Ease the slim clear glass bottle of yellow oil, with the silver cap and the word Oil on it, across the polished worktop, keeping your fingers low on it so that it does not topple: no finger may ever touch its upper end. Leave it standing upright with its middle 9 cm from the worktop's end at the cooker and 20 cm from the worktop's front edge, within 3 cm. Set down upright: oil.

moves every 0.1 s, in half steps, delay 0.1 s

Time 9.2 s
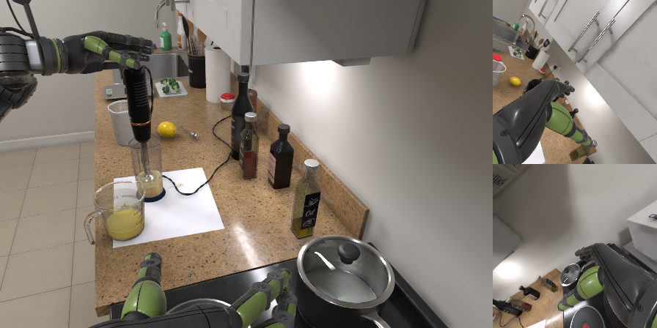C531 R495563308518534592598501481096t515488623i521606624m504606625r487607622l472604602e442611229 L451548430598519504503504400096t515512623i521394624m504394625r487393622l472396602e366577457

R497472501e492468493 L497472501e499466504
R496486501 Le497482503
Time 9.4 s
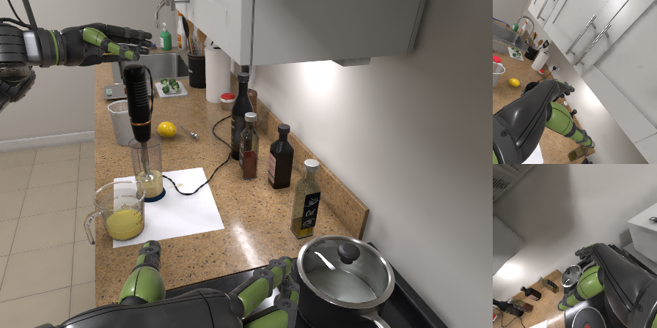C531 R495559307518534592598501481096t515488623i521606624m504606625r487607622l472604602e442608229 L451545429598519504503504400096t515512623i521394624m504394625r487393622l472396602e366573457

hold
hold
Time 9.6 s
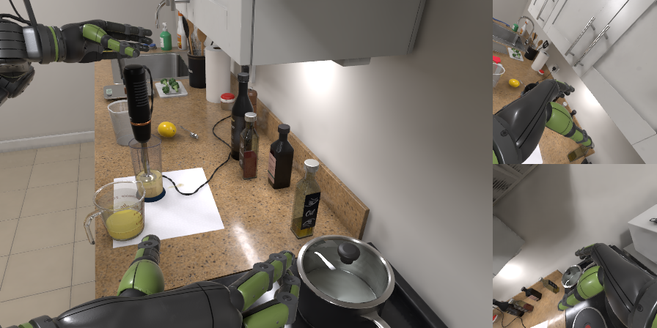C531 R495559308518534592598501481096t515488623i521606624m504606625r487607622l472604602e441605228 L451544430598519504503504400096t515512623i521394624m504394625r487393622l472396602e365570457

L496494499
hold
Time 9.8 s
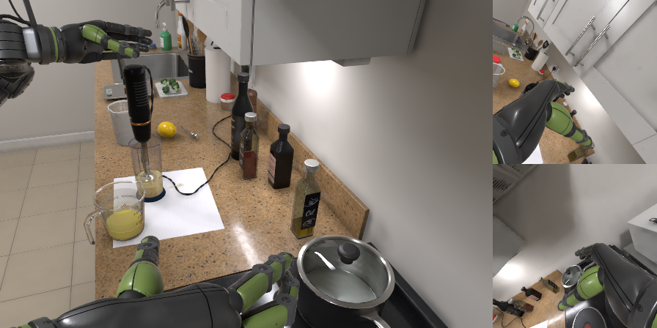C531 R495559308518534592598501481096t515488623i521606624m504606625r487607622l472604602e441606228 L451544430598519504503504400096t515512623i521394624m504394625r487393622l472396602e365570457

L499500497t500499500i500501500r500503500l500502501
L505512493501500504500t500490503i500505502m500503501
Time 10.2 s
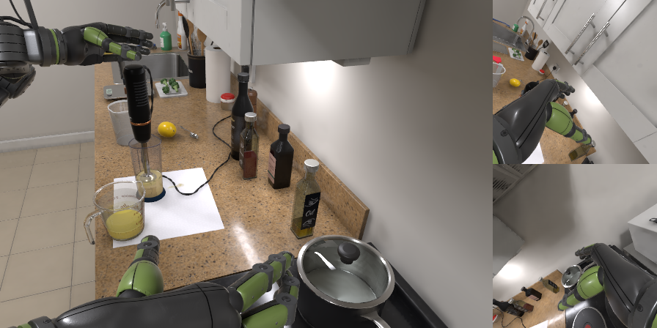C531 R495559308518534592598501481096t515488623i521606624m504606625r487607622l472604602e441605228 L452546428598521504503504400096t515507625i521397625m504395626r488396622l472398603e366570457

L533560480505500517500i500499500
L540574485507502517500e529510496
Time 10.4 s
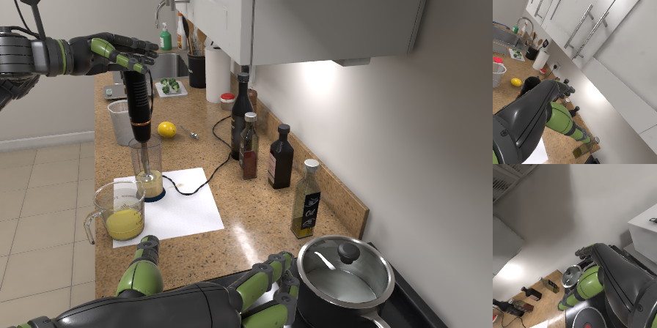C531 R495559308518534592598501481096t515488623i521606624m504606625r487607622l472604602e441605228 L455552426596526504503506400096t515509624i521398625m504397626r488396622l472398603e369570456

L544584490508506518500e523518502
L543588499507510517500e517530506
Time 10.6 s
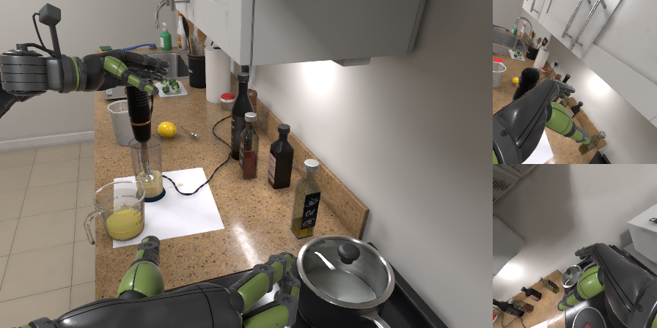C531 R495559307518534592598501481096t515488623i521606624m504606625r487607622l472604602e441605228 L460561424595532504501509400096t515510624i521397625m504397626r488396622l472398603e373572455

L543590505503512516500e511538510
L542590507500514513500e507540511
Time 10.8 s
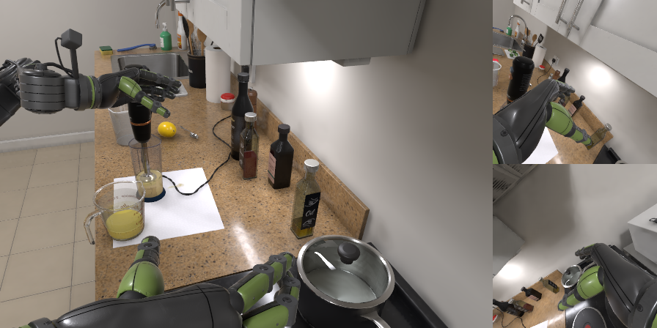C531 R495559307518534592598501481096t515488623i521606624m504606625r487607622l472604602e441605228 L466572424592538501496512401096t515510624i521397625m504397626r488396622l472398603e375575456

L545588506498516510500e507540509
L545590504498516512500e511538506
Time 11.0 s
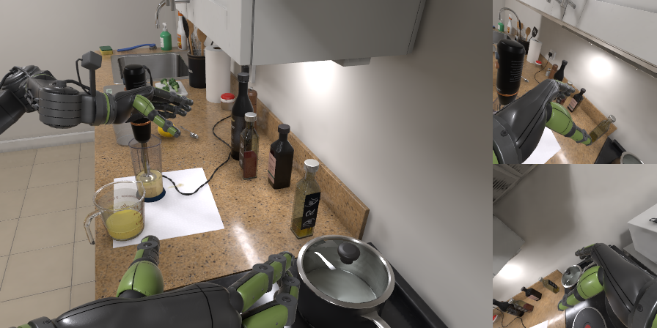C531 R495559307518534592598501481096t515488623i521606624m504606625r487607622l472604602e441605228 L471582424590543496490511401096t515510624i521397625m504397626r488396622l472398603e376579457

L546590502496514511500e514534503
L547588498496512511500e522532497
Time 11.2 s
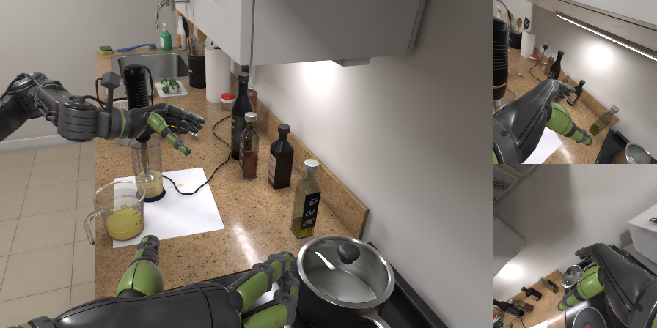C531 R495559308518534592598501481096t515488623i521606624m504606625r487607622l472604602e441605228 L476592424588547490484510402096t515510624i521397625m504397626r488396622l472398603e377583458

L549586494497512509500e528532493
L550586492498510510500e536530488
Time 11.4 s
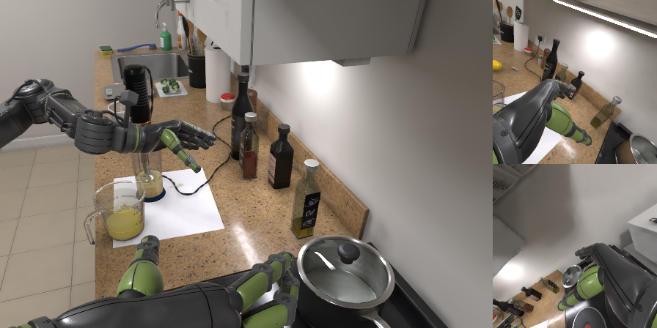C531 R495559307518534592598501481096t515488623i521606624m504606625r487607622l472604602e441605228 L482602424585550485479507403096t515510624i521397625m504397626r488396622l472398603e379587458

L551584493500506511500e539528486
L558580493500506513500
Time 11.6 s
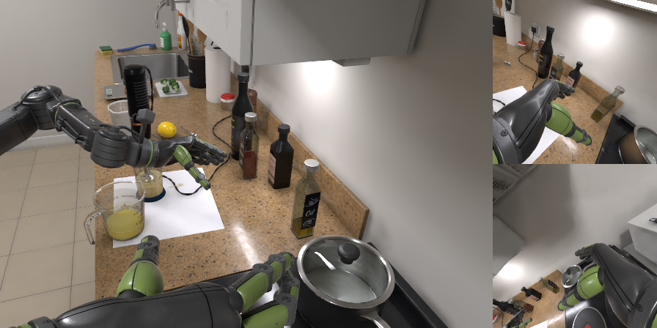C531 R495559307518534592598501481096t515488623i521606624m504606625r487607622l472604602e441605228 L487612423582554482475506403096t515510624i521397625m504397626r488396622l472398603e383590457

L565576496500504513500
L571570504502504513500
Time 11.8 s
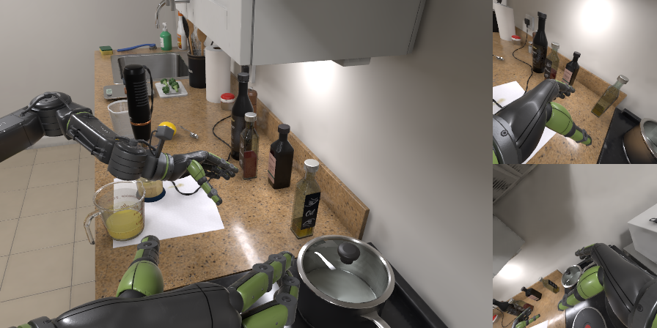C531 R495559307518534592598501481096t515488623i521606624m504606625r487607622l472604602e441605228 L494622422579558480473505404096t515510624i521397625m504397626r488396622l472398603e388593454

L573562509502502513500e553518464
L567548514498502510500e549514465
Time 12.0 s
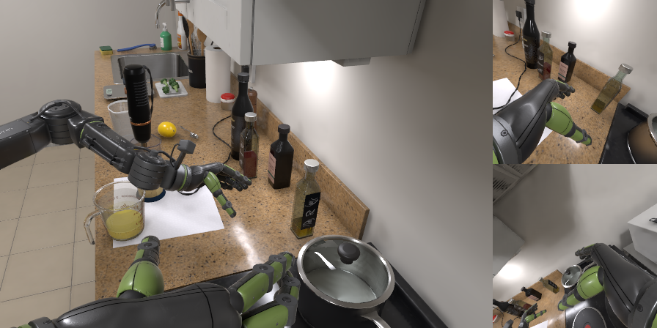C531 R495559307518534592598501481096t515488623i521606624m504606625r487607622l472604602e441605228 L503630422576562480471504404096t515510624i521397625m504397626r487396622l472398603e394597451

L558536515497502509500e542514466
L546522514497502508500e534510472
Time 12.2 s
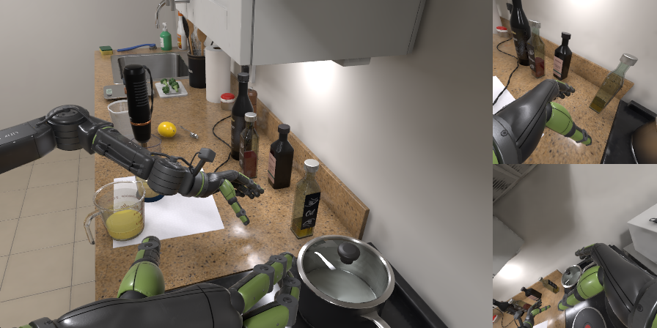C531 R495559307518534592598501481096t515488623i521606624m504606625r487607622l472604602e441605228 L510635423573565479470502405096t515510624i521397625m504397626r487396622l472398603e399598447

L530514511498502506500e523508478
L514502507e513500488
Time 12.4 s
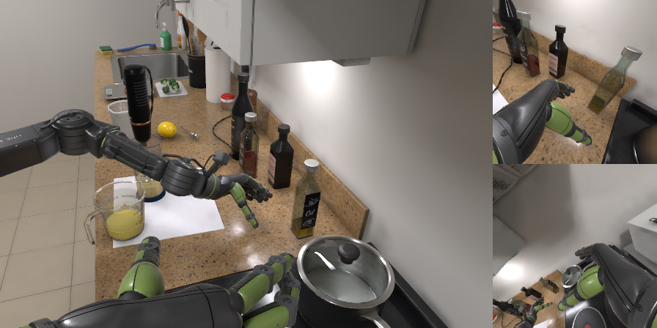C531 R495559307518534592598501481096t515488623i521606624m504606625r487607622l472604602e441605227 L515638424571567477469500405096t515510624i521397625m504397626r488396622l472398603e402599444

hold
hold
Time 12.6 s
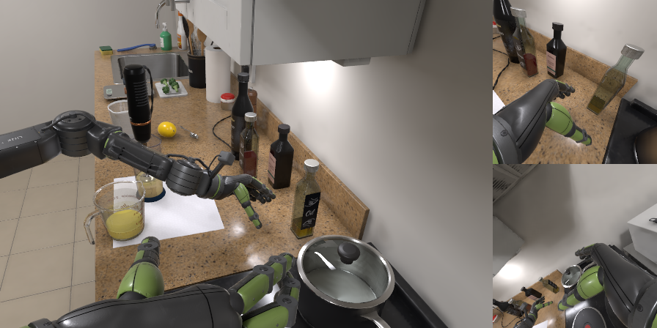C531 R495559307518534592598501481096t515488623i521606624m504606625r487607622l472604602e441605228 L516639425570567477469500405096t515510624i521397625m504397626r487396622l472398603e404600442

hold
hold
hold
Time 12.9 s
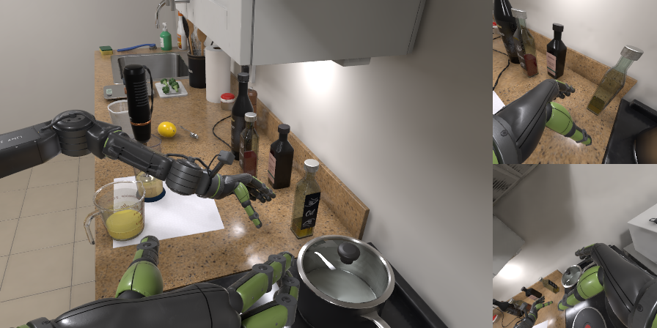C531 R495559307518534592598501481096t515488623i521606624m504606625r487607622l472604602e441605228 L516638425570567477469500405096t515510624i521397625m504397626r487396622l472398603e404599442

R497498501 L497496501
hold
L496496501
hold
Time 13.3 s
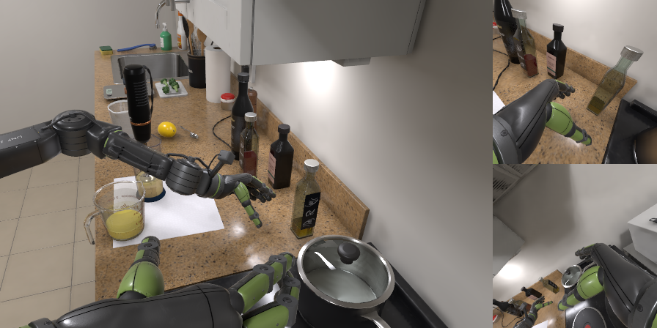C531 R495559307518534592598501481096t515488623i521606624m504606625r487607622l472604602e441605228 L516638425570567477469500405096t515510624i521397625m504397626r487396622l472398603e404599442

hold
L499498504
L512500509500504500500
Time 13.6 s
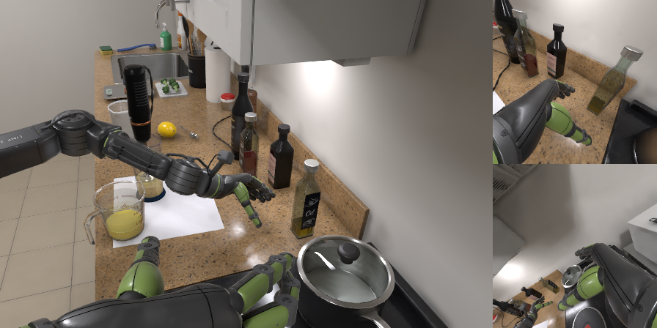C531 R495559307518534592598501481096t515488623i521606624m504606625r487607622l472604602e441605228 L516638425570567477469500405096t515510624i521397625m504397626r488396622l472398603e404599442

L528502512500510500500
L540504514500514500500
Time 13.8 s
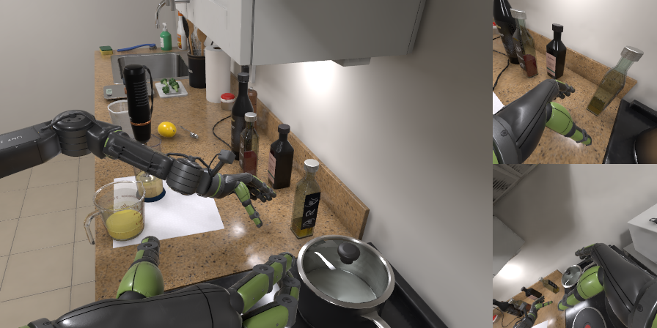C531 R495559307518534592598501481096t515488623i521606624m504606625r487607622l472604602e441605228 L517638425570567476468500405096t515510624i521397625m504397626r488396622l472398603e404599442

L547506513500516500500
L552506510500520500500
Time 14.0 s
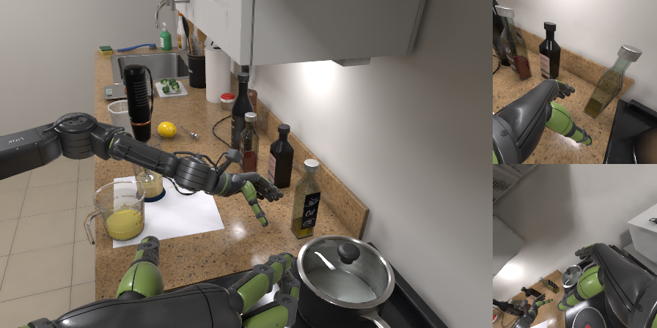C531 R495559307518534592598501481096t515488623i521606624m504606625r487607622l472604602e441605228 L522639427569567473463500407096t515510624i521397625m504397626r488396622l472398603e406600440

L554506504500522500500
L547504498500520500500
